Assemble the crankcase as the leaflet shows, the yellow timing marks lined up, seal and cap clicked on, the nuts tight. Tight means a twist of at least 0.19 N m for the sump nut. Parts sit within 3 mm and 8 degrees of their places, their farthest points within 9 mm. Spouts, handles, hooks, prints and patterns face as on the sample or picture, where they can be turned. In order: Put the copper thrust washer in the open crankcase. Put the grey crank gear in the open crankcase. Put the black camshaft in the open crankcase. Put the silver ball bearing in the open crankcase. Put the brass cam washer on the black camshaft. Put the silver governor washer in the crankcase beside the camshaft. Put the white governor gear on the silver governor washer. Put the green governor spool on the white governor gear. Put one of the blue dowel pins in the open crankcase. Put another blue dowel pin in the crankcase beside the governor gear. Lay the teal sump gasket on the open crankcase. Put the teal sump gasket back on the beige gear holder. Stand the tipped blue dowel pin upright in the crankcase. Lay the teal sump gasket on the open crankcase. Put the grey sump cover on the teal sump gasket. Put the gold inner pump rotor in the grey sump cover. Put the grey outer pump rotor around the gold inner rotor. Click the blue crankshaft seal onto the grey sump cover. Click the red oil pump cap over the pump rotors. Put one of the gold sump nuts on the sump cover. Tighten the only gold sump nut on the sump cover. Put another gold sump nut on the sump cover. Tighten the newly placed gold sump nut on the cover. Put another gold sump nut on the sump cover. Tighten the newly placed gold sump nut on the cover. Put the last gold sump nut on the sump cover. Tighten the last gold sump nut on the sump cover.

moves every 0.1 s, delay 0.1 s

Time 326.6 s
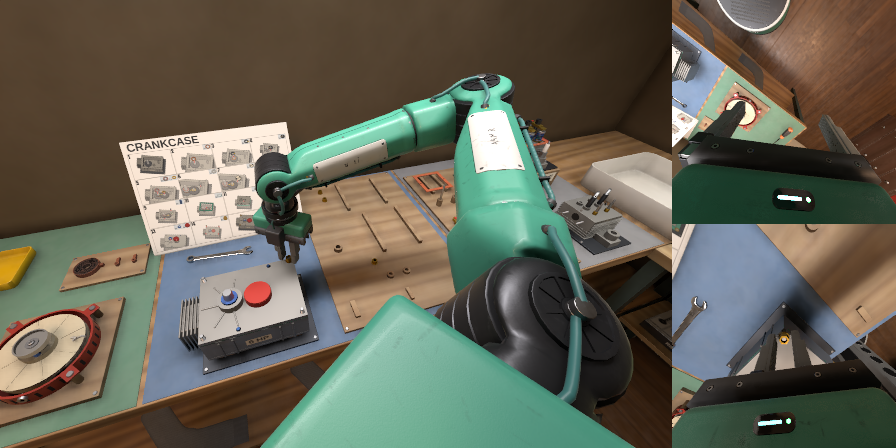C542 R476632366501600500599499485022e564552380 L372549244500600500434500425110e380511152 E451542

R501498499500444500500e498498500
R501499499500445500500
R500500499500445500500
R500499499500444500500e497498500
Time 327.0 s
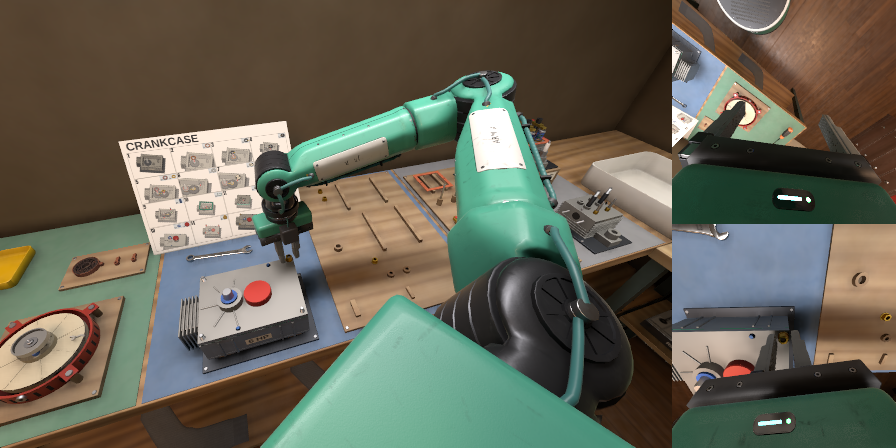C542 R476631366501600501585499553022e564551380 L372548244500600500434500425110e380510152 E451542

R501499499500444500500
R501499500500444500500
R501499499499444500500e499501501
R501499499499444500500
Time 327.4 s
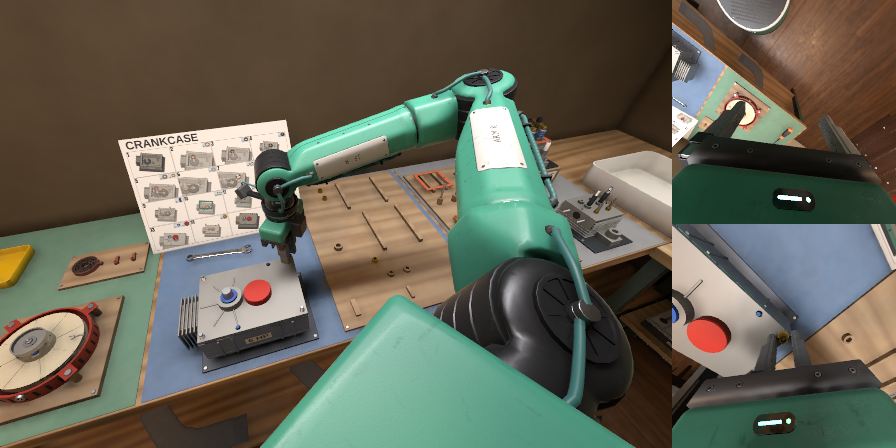C542 R476630366501600501511499599022e564551380 L372547244500600500434500425110e381510152 E451542

R500499500500445500500e497497500
R501500500500445500500
R500498499500444500500
R501499499500444500500e499500501
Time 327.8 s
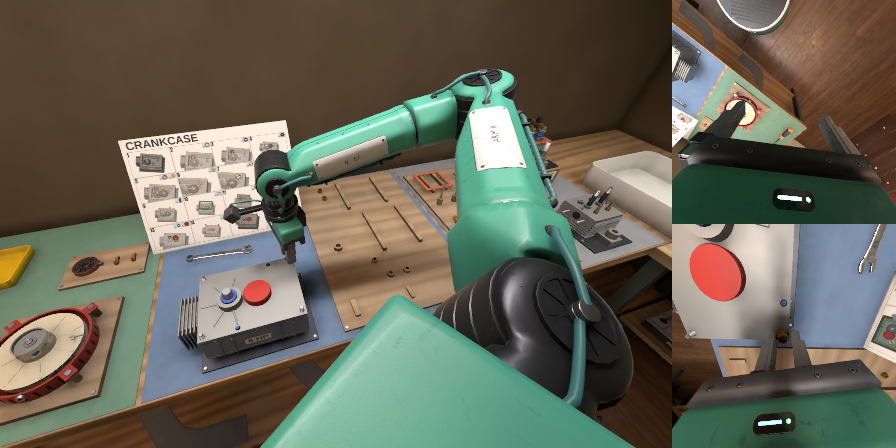C542 R476630366501600500444500583022e564550380 L372548244500600500434500425110e381510152 E451542

R501500499500444500500
R501499499500445500500
R501500499500444500500e498500500
R500499500500444500500
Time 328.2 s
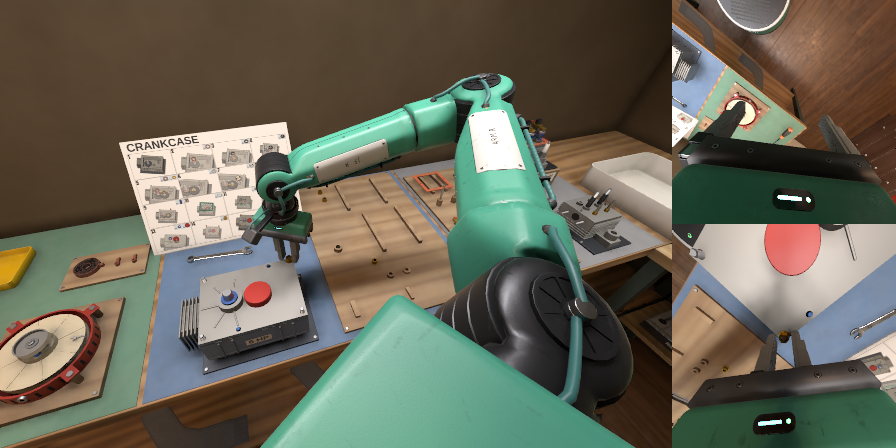C542 R476631366501600500400501507022e564552380 L372549244500600500434500425110e380511152 E451542

R500499499500445499500
R501499499500445499500e498498501
R501499499500444500500
R501499500500456500500
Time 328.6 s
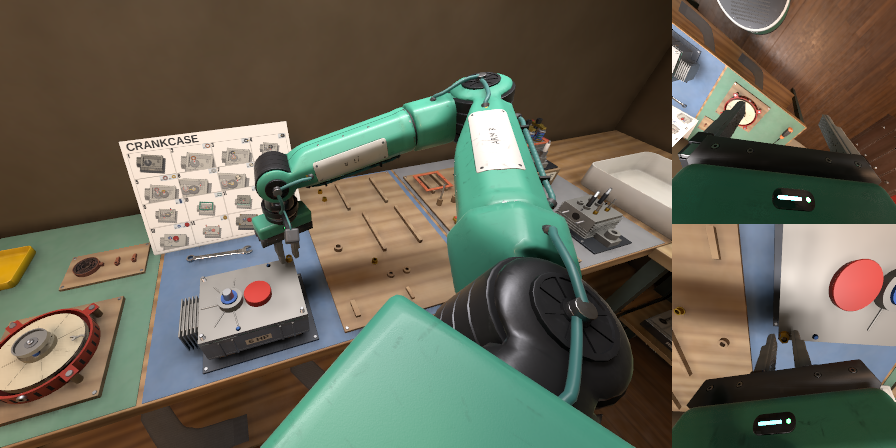C542 R476631366501600501426501433022e564551380 L372548244500600500434500425110e380510152 E451542

R501500499500477500500
hold
hold
hold
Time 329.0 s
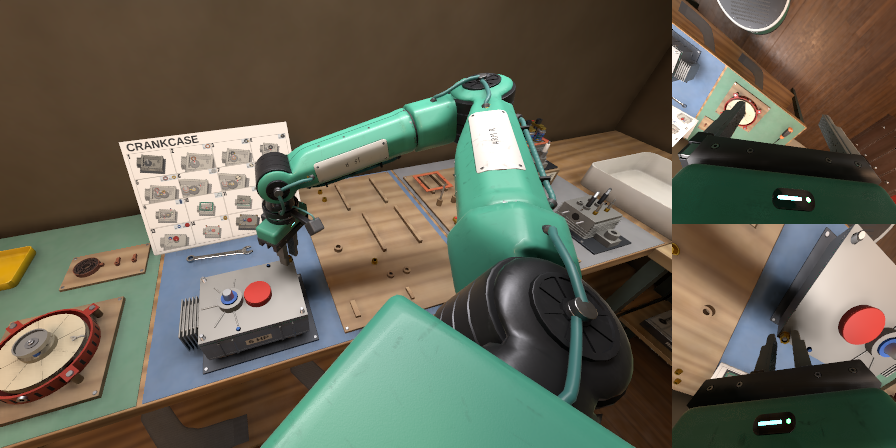C542 R476631366501600501450501414022e564552380 L372549244500600500434500425110e380510152 E451542

R500499500500501500478
hold
R501499500
hold
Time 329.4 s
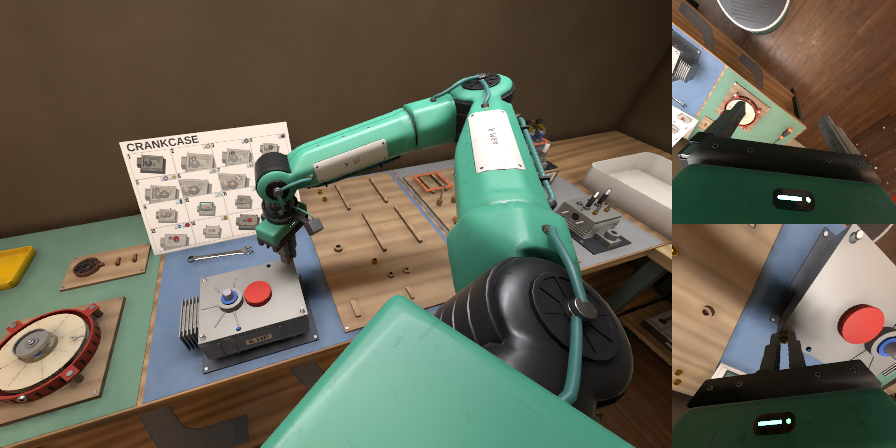C542 R476631366501600500449501414012e564552380 L372549244500600500434500425110e380510152 E451542

R501499500500512500500e498497500
R501499500500533500500
R501499500500550500500
R501499500501556500500e497498500
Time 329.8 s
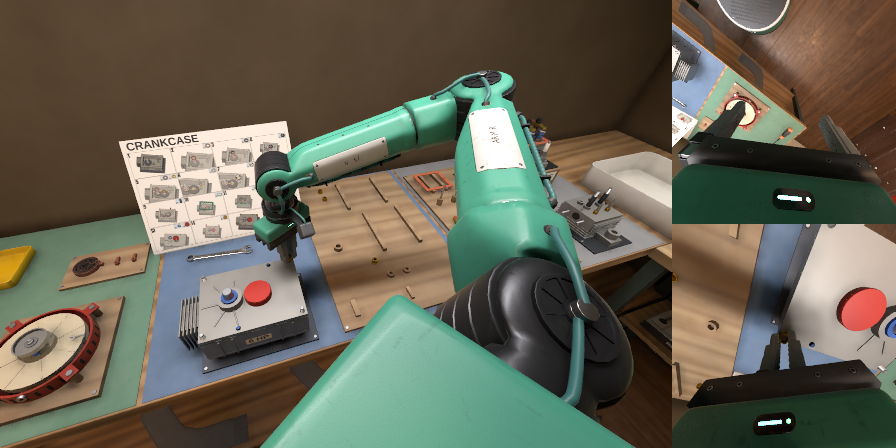C542 R476631366501600500426501433012e564551380 L372548244500600500434500425110e381510152 E451542

R501499500501556500500
R501499500500555500500
R501499500500556500500
R501499500501556500500e499499501
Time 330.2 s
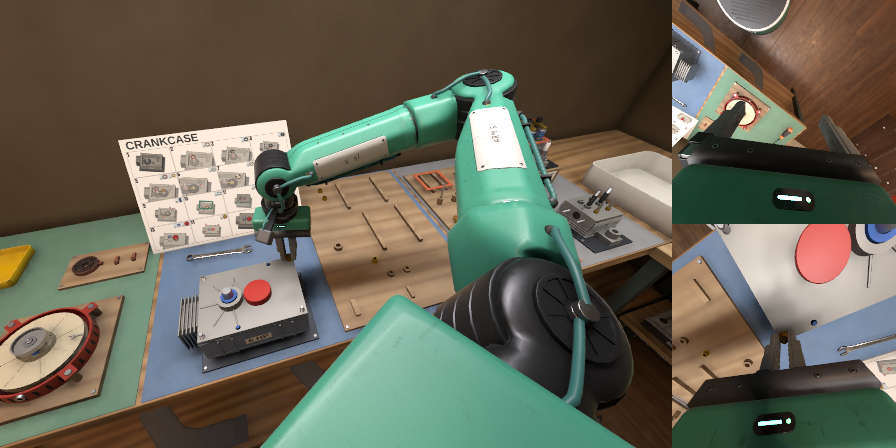C542 R476630366501600500402501518012e564551380 L372547244500600500434500425110e381510152 E451542

R501499500501556500500
R501499500501555500500e497496500
R501499500501555500500
R501499500501556500500
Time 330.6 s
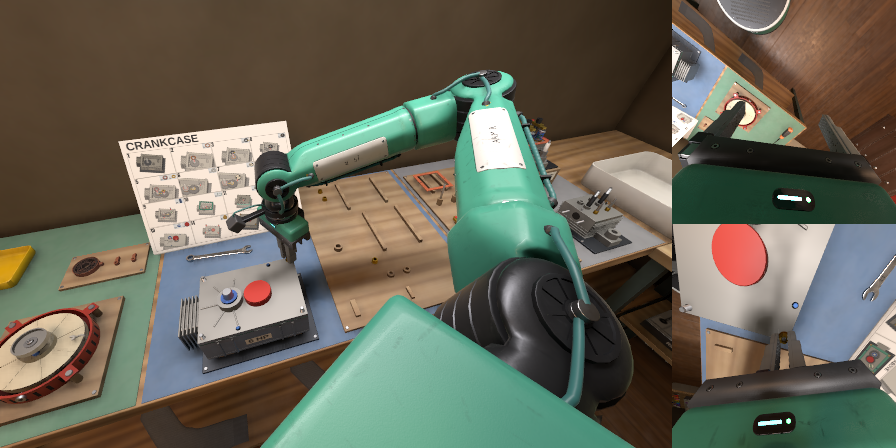C542 R476630366501600500444500583012e564550380 L372548244500600500434500425110e381510152 E451542

R501499500501556500500
R501499500501555500500e499500501
R501499500501555500500
R501499500501556500500e497496500
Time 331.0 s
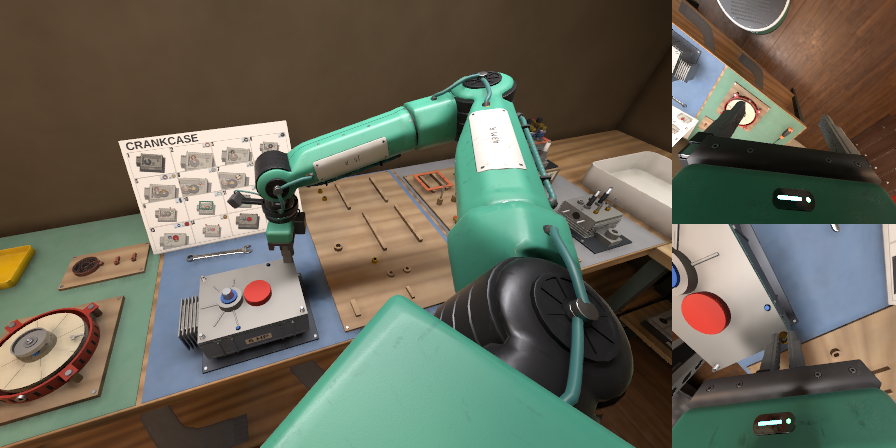C542 R476631366501600500521500598012e564552380 L372548244500600500434500425110e381510152 E451542

R501499500501556500500
R501499500501557500500
R501499501501556500500
R501499501501555500500e498499501
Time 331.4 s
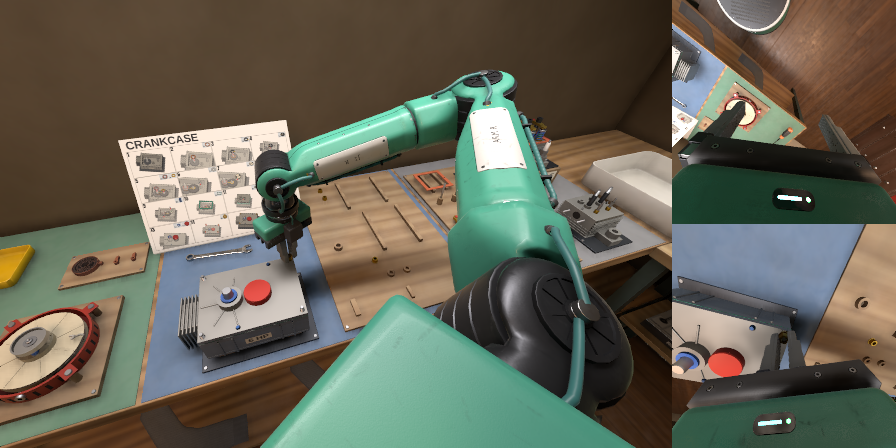C542 R476630366501600500585499552012e564551380 L372547244500600500434500425110e381510152 E451542

R501499501501556500500
R501499501501556500500e496496500
R501499501501556500500
R501499501501556500500
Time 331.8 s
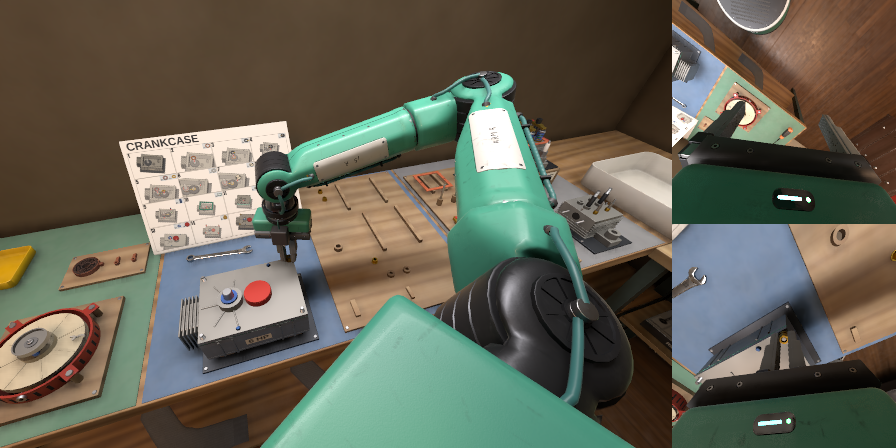C542 R476630366501600500597499474012e564551380 L372548244500600500434500425110e381510152 E451542

R501499501501555500500
R501499501501555500500e498500501
R501499501501544500500
R501499500500523500500
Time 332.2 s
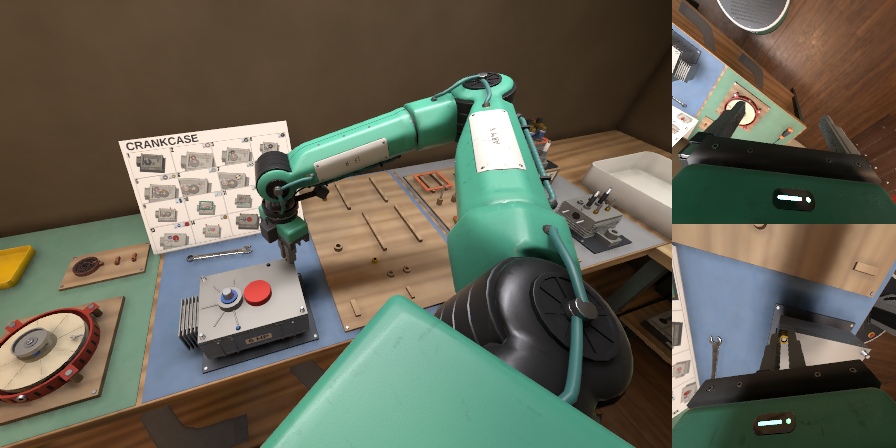C542 R476632366500600500554500416012e564552380 L372548244500600500434500425110e380510152 E451542

hold
hold
R501499501501499500510
hold
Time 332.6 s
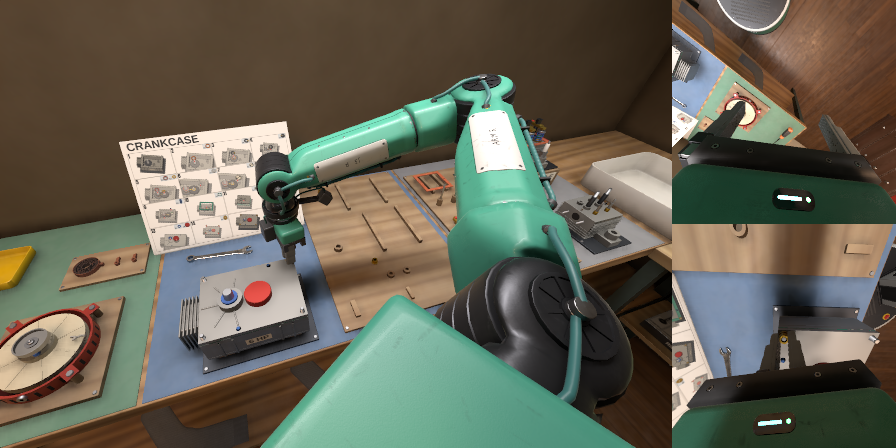C542 R476631366500600500549500413022e564552380 L372548244500600500434500425110e380510152 E451542

hold
hold
R501499498500496499500
R501499498500478499500e498497501
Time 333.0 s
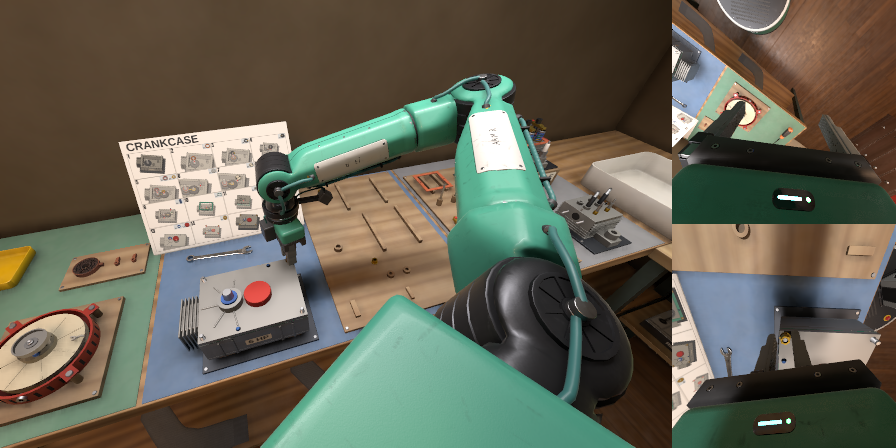C542 R476631366501600501551500414022e564552380 L372548244500600500434500425110e380510152 E451542

R500499499500458500500
R500499500499447500500
R501500500499444500500e499499500
R501499499500444500500
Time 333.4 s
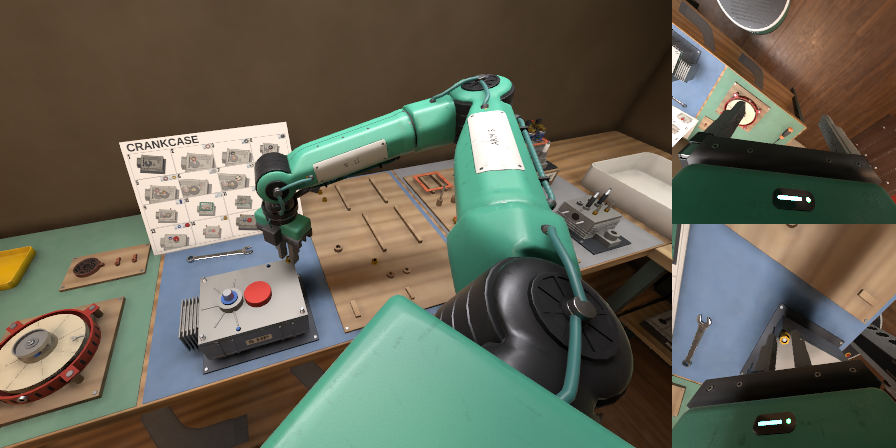C542 R476632366501600500594499465022e564552380 L372548244500600500434500425110e380510152 E451542

R501499499500444500500
R501499499500444500500e497498500
R501499499500444500500
R500499499500444500500
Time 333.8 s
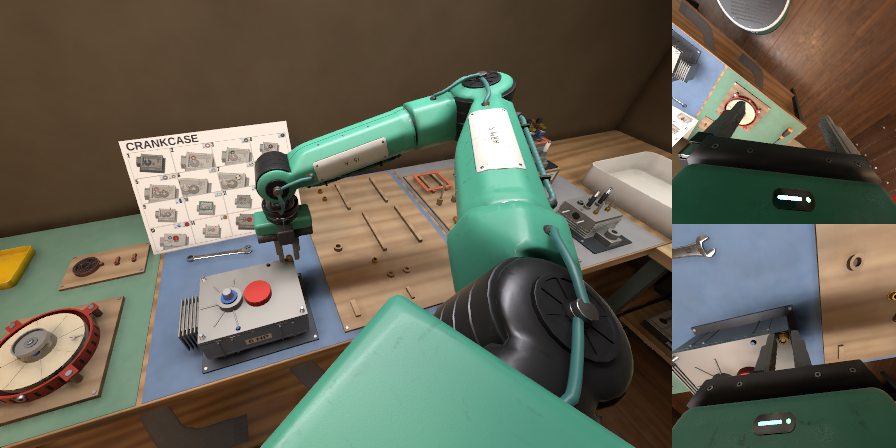C542 R476631366501600501590499544022e564551380 L372548244500600500434500425110e381510152 E451542

R501499499500445500500
R501499500500445500500e498498500
R501499500499444500500
R500499499499444500500
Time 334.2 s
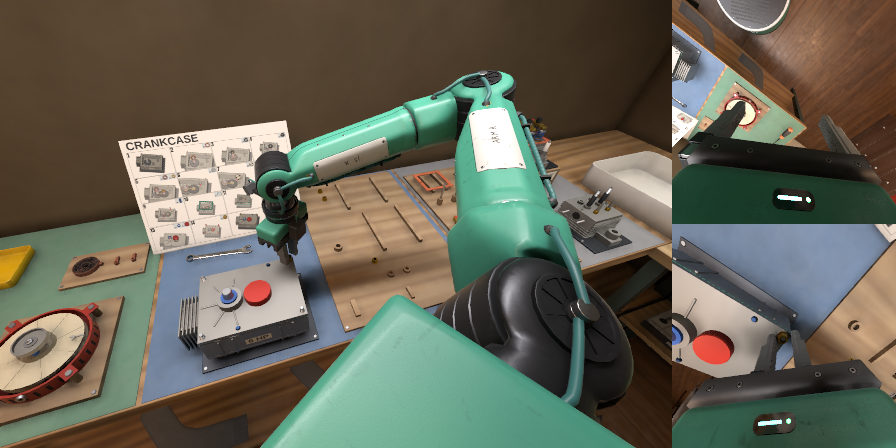C542 R476631366501600500531499595022e564551380 L372548244500600500434500425110e381510152 E451542

R501500499500444500500e497500500
R501499499500444500500
R500499499500444500500
R500499499500445500500e499500501
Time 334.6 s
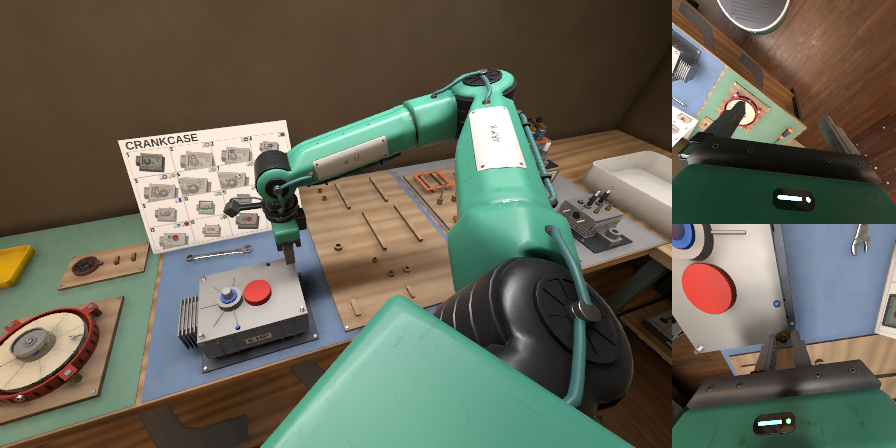C542 R476630366501600501452500588022e564551380 L372547244500600500434500425110e381510152 E451542

R501499500500445500500
R501499500499444500500e497497500
R501500499499444500500
R500499499500444500500
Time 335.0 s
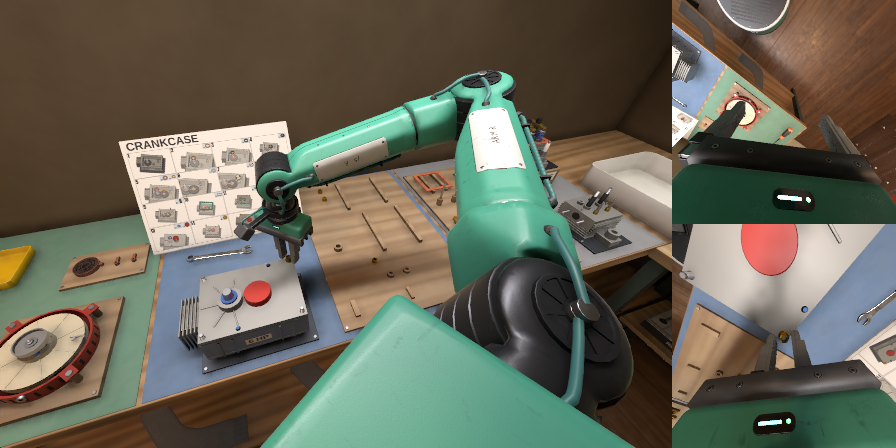C542 R476631366501600500404501527022e564551380 L372548244500600500434500425110e380510152 E451542

R501499499500444500500
R501499499500444500500e496497500
R501499499500444500500
R500499499500445500500
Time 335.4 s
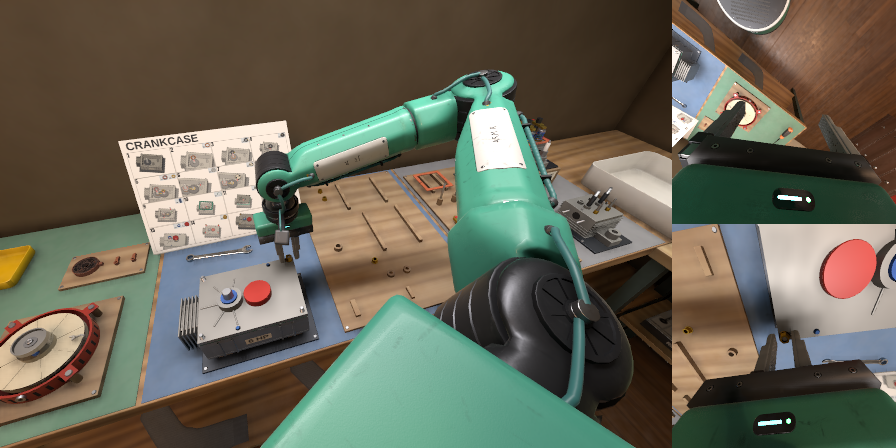C542 R476631366501600500414501449022e564550380 L372548244500600500434500425110e381510152 E451542

R501499499500448500500
R501499500500467500500
R501499500500487500500
hold
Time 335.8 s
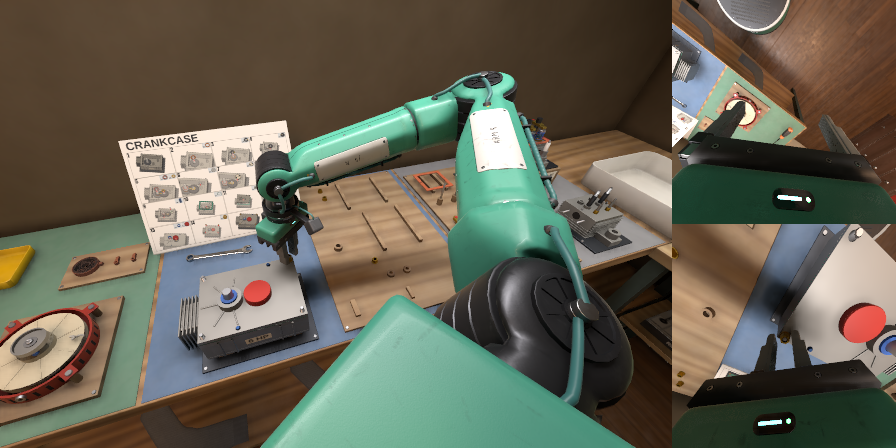C542 R476631366501600500449500414022e564551380 L372548244500600500434500425110e381510152 E451542

hold
R500499499500500500478
hold
hold
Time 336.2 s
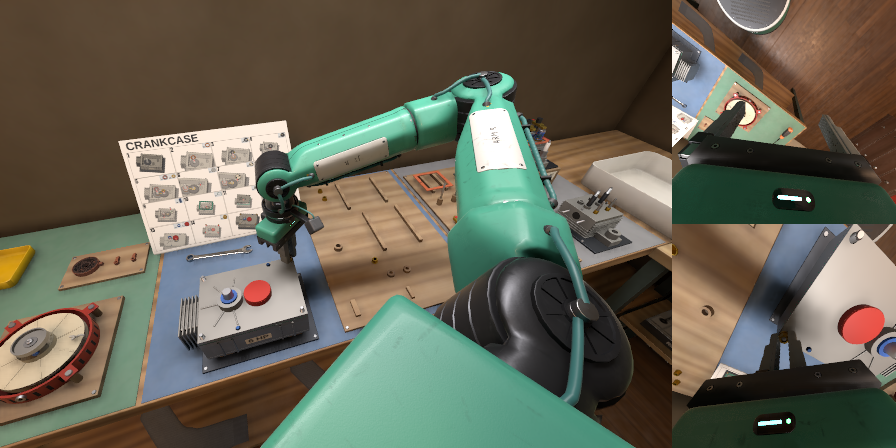C542 R476631366501600500449500414012e564551380 L372548244500600500434500425110e381510152 E451542

hold
R501499500501504500500
R501499500501523500500e496496500
R501499500500543500500
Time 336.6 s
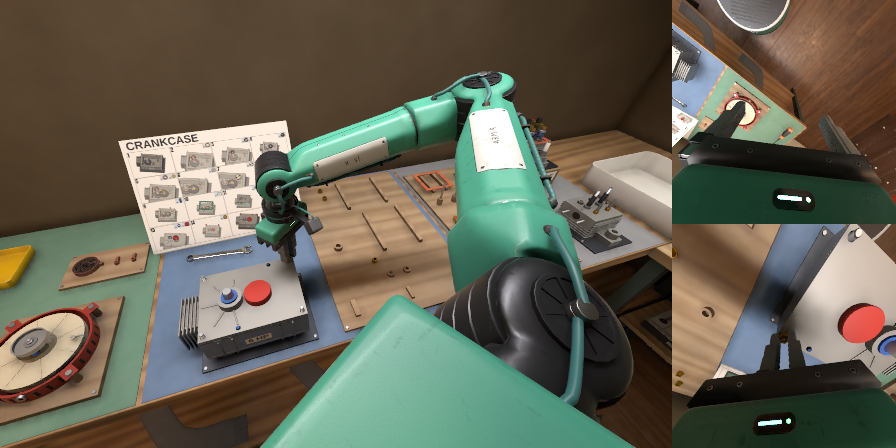C542 R476631366501600500445501417012e564551380 L372548244500600500434500425110e381510152 E451542

R501499500500554500500
R501499500501556500500
R501499500501556500500e498499501
R501499500500555500500
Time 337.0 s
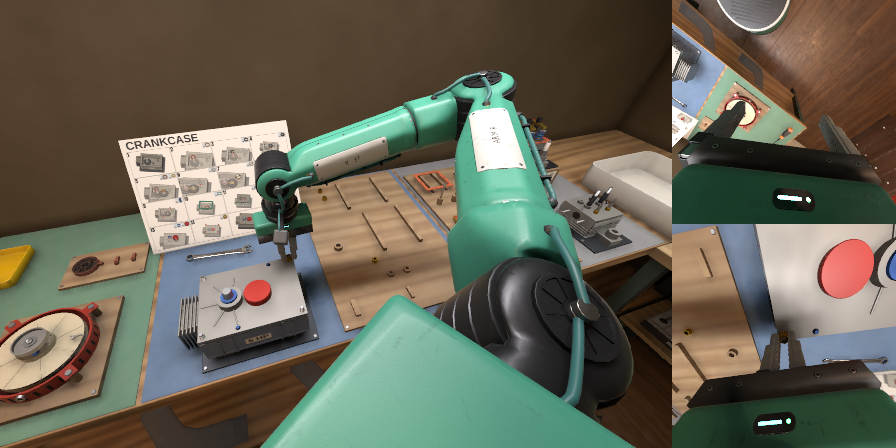C542 R476631366501600500401501488012e564551380 L372548244500600500434500425110e381510152 E451542

R501499500500556500500e497497500
R501499500501556500500
R501500500501556500500
R501500500501556500500
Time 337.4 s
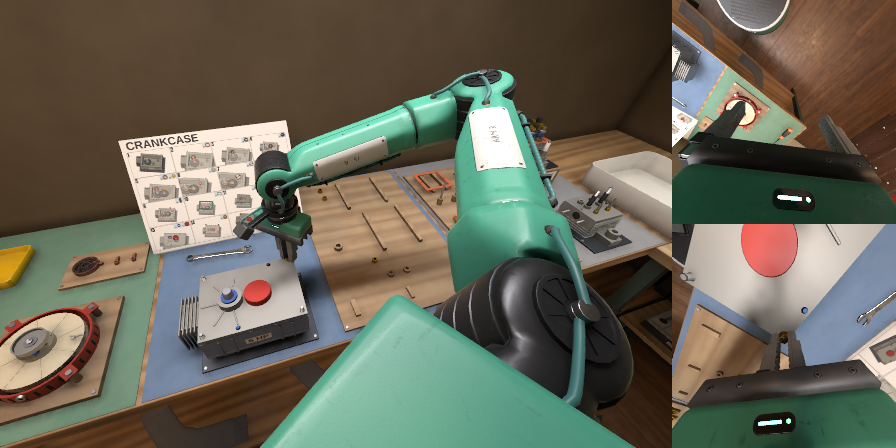C542 R476631366501600500423501563012e564551380 L372548244500600500434500425110e381510152 E451542

R501500500500555500500e497498500
R501500500500555500500
R501500500501556500500
R501500500501556500500
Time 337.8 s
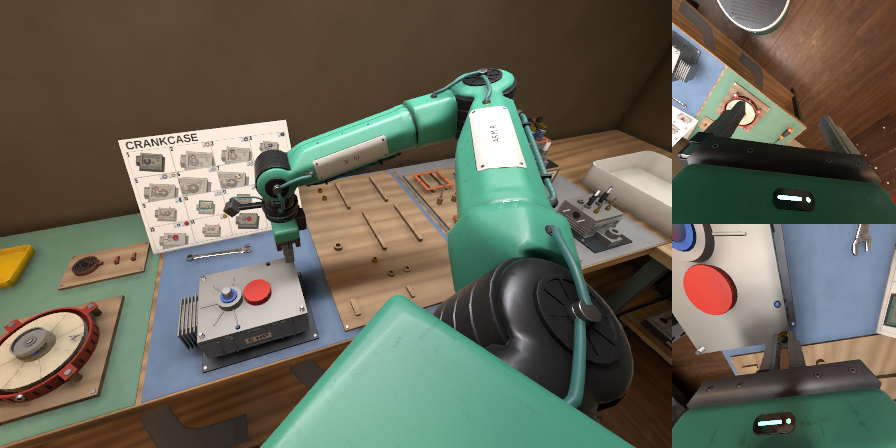C542 R476630366501600500492500600012e564551380 L372547244500600500434500425110e381510152 E451542

R501500500501556500500e498499501
R501500500501556500500
R501500500501556500500
R501500501501555500500e497498500
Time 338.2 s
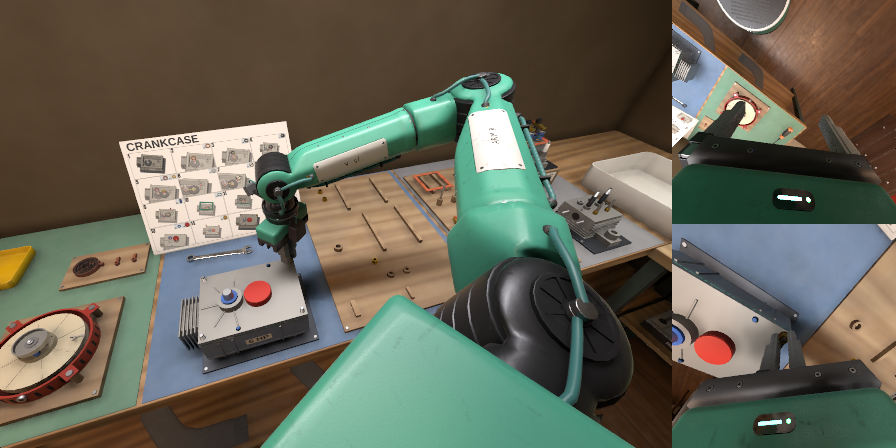C542 R476631366501600500566499575012e564552380 L372548244500600500434500425110e380510152 E451542

R501500501501556500500
R501500501501555500500
R501500501501556500500
R501500501501556500500e498499501
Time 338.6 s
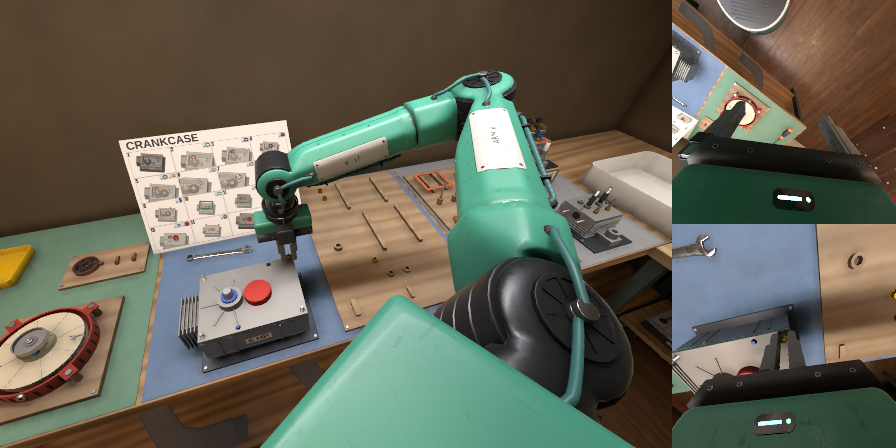C542 R476631366501600500600499504012e564551380 L372548244500600500434500425110e381510152 E451542

R501500501501556500500
R501500501501556500500
R501500501501556500500e497498500
R501500501500552500500
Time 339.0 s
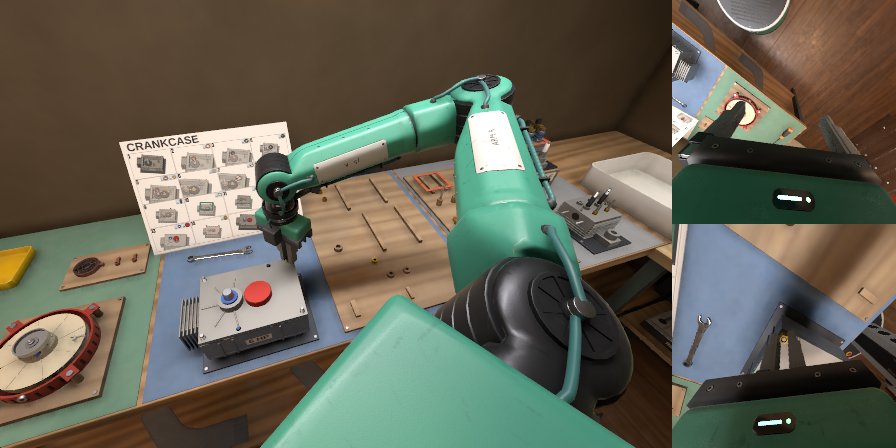C542 R476631366501600500572500431012e564552380 L372548244500600500434500425110e380510152 E451542

R501500501500533500500
R501500501501513500500
hold
hold
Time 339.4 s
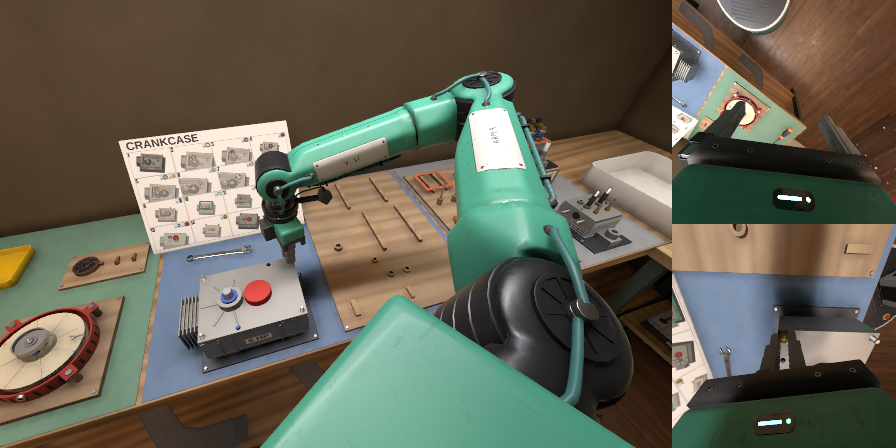C542 R476631366501600500548500412012e564551380 L372548244500600500434500425110e381510152 E451542

R501500501500499500510
hold
R501499500
hold
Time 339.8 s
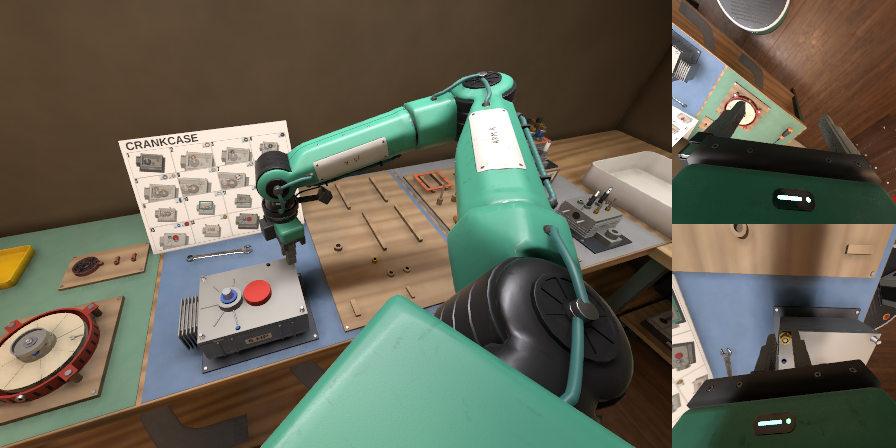C542 R476631366501600500548500412022e564551380 L372548244500600500434500425110e381510152 E451542

R501499498501496500500
R501499499500477500500
R501499499500457500500e496499500
R500499500500447500500
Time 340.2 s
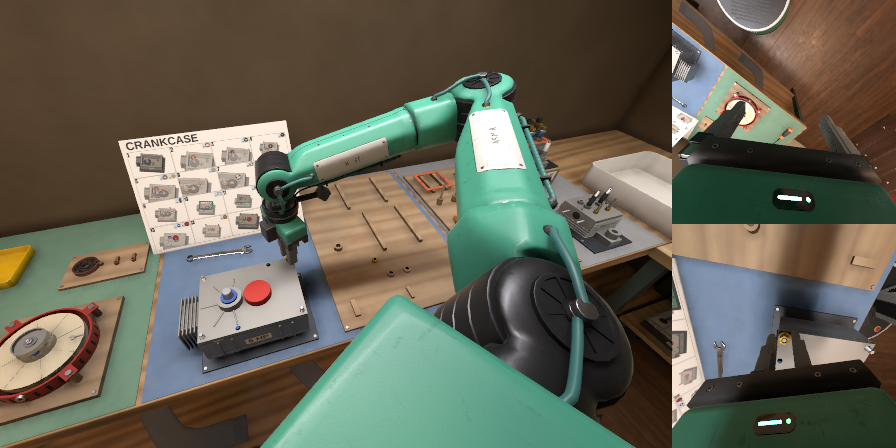C542 R476631366501600500566500425022e564551380 L372548244500600500434500425110e381510152 E451542

R500499499500445500500
R501499499500444500500e497499500
R501500499500444500500
R501499499500445500500
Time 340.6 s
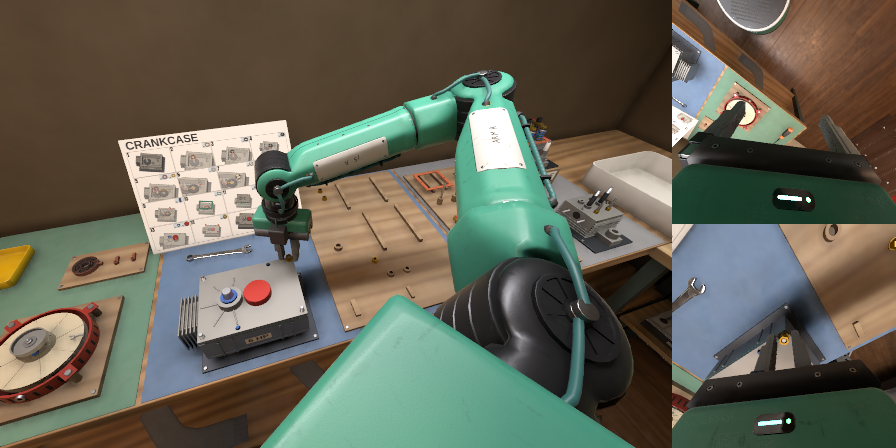C542 R476631366501600500600499505022e564551380 L372547244500600500434500425110e381510152 E451542

R501499499500445500500e499499501
R501499499500444500500
R500499499500444500500
R500500500500444500500e498500500
